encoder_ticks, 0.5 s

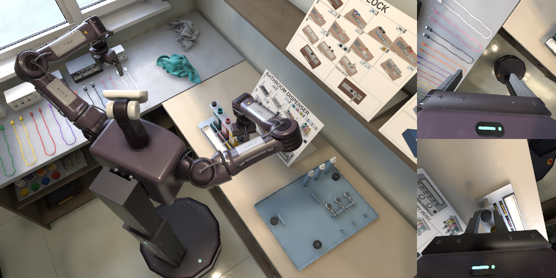R joints 111 45 -127 110 -65 6 -65, 443 -219 931, 0 0 -100, -60 80 0, 31. L joints -1 136 1 104 -74 44 112, 399 443 1179, 0 0 -100, 0 -100 0, 110. Torso joints 767. Base. Camera -271 -475 2190, 44 28 -86, 44 -89 -6
3307,2562,603,3304,1313,2117,1310,31,2034,3598,2056,3235,1201,2550,3318,110,767,0,0,2048

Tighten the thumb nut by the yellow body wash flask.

3300,2568,613,3305,1306,2111,647,31,2034,3598,2057,3235,1201,2551,3318,110,767,0,0,2048
